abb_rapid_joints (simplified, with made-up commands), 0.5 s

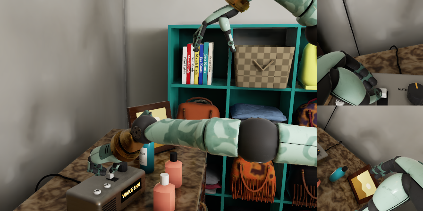R joints 153 -9 17 29 -12 -87 16, 451 -73 1120, 0 0 -100, 100 0 0, 81, tips 13 -10 103, 18 89 104, 3 90 105. L joints 98 23 67 39 108 34 -128, 639 172 838, 24 -52 -82, -90 -43 1, 6, tips 12 -29 102, 15 -47 103, 4 -48 101. Torso joints 536. Camera 252 734 1155, 40 -89 -23, -91 -41 0
T_ROB_R: MoveAbsJ [153.2,-9.2,17.3,29.1,-11.5,-87.3,16.3], v10, fine, tool0;
T_ROB_R: g_MoveTo 80.6;
T_ROB_R: Set_thumb [12.6,-10.3,103.3];
T_ROB_R: Set_index [17.8,89.0,104.3];
T_ROB_R: Set_middle [3.4,89.6,105.3];
T_ROB_L: MoveAbsJ [97.9,23.3,67.3,39.1,108.0,34.5,-128.0], v10, fine, tool0;
T_ROB_L: g_MoveTo 6.1;
T_ROB_L: Set_thumb [12.3,-28.6,102.2];
T_ROB_L: Set_index [14.8,-47.1,102.5];
T_ROB_L: Set_middle [4.0,-47.6,101.0];
Set_torso [536.1];

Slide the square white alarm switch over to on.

T_ROB_R: MoveAbsJ [153.5,-9.1,17.3,29.5,-11.5,-87.2,16.4], v10, fine, tool0;
T_ROB_L: MoveAbsJ [118.7,33.4,57.1,63.6,105.4,39.2,-113.4], v200, fine, tool0;
T_ROB_L: g_MoveTo 76.6;
T_ROB_L: Set_thumb [13.5,6.8,104.9];
T_ROB_L: Set_index [15.0,-88.3,104.7];
T_ROB_L: Set_middle [3.8,-82.1,106.1];
